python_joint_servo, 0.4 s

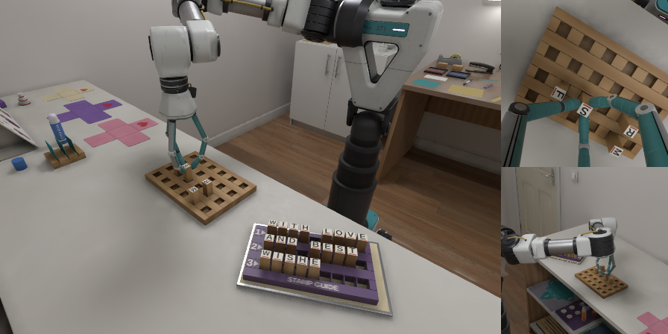R joints 118 56 -119 114 96 -76 -30, 561 -289 64, 0 0 -100, 11 99 0, 16, tips 0 -13 199, 13 6 200, -14 7 199. Torso joints 279. Base. Camera 950 221 477, -66 -51 -56, -61 79 0
arm.servo_j([2.051, 0.985, -2.073, 1.998, 1.681, -1.324, -0.516])
arm.gripper.move(0.016)
arm.move_thumb(0.000, -0.013, 0.199)
arm.move_index(0.013, 0.006, 0.200)
arm.move_middle(-0.014, 0.007, 0.199)
torso.move(0.279)
base.move(0.000, 0.000, 0.000)

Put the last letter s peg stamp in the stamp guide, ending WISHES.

arm.servo_j([2.131, 0.907, -2.032, 1.986, 1.787, -1.381, -0.184])
arm.gripper.move(0.001)
arm.move_thumb(0.000, -0.011, 0.198)
arm.move_index(0.007, 0.005, 0.198)
arm.move_middle(-0.007, 0.005, 0.197)
